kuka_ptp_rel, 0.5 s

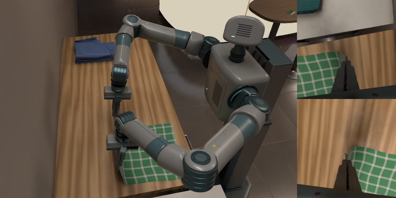R joints 104 26 -104 105 -90 77 -9, 615 -85 965, 17 0 -99, -99 4 -17, 3. L joints 105 41 -107 106 90 -76 -28, 633 215 965, 17 0 -99, 98 -4 17, 3. Torso joints 676. Base. Camera 652 892 1972, -16 -71 -68, -98 21 0

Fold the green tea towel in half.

R: PTP_REL {A1 0.16, A2 0.03, A3 0.10, A4 0.43, A5 0.09, A6 0.13, A7 0.38}
R: GRIP(4.9)
L: PTP_REL {A1 0.55, A2 0.07, A3 -0.60, A4 0.47, A5 0.21, A6 0.35, A7 0.29}
L: GRIP(5.3)
